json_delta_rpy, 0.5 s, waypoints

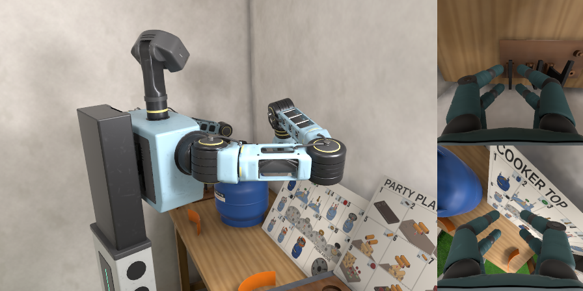R 461 -117 992, 25 11 -96, 42 -91 0, 32, tips 19 -24 131, 19 24 131, -19 24 131, -19 -24 131. L 557 394 785, 0 0 -100, -98 21 0, 20, tips 19 18 131, 19 -18 131, -19 -17 131, -19 17 131. Base. Camera -391 -957 1466, 53 79 -31, 82 -57 -5

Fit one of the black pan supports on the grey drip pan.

{"right": {"position": {"x": -0.1, "y": 0.0, "z": 0.0}, "thumb": {"thumb_x": 0.5, "thumb_y": 0.6, "thumb_z": 0.2}, "index": {"index_x": 0.0, "index_y": -0.3, "index_z": -0.1}, "middle": {"middle_x": 0.0, "middle_y": -0.1, "middle_z": 0.1}, "ring": {"ring_x": 0.0, "ring_y": -0.2, "ring_z": -0.3}}, "left": {"position": {"x": 0.3, "y": -0.3, "z": -11.4}, "rotation": {"roll": -0.3, "pitch": -0.4, "yaw": 0.0}, "index": {"index_x": 0.0, "index_y": 0.2, "index_z": -0.6}, "middle": {"middle_x": 0.0, "middle_y": 0.3, "middle_z": -0.4}, "ring": {"ring_x": 0.0, "ring_y": 0.8, "ring_z": -0.4}}, "base": {"forward": 0.1, "left": 0.1, "turn_left": 0.0}}
